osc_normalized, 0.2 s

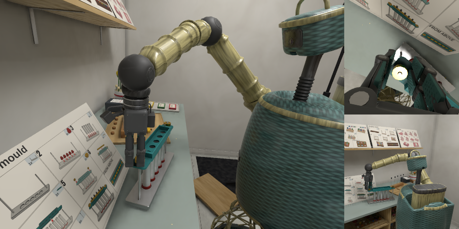R 505 349 176, 0 1 -100, 49 -87 -1, 35. Base. Camera 282 745 474, 28 -90 -35, -94 -33 8

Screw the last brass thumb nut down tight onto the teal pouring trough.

[-0.024, 0.025, 0.001, -0.005, -0.012, 0.633, 0.21, 0.000, 0.000, 0.000]
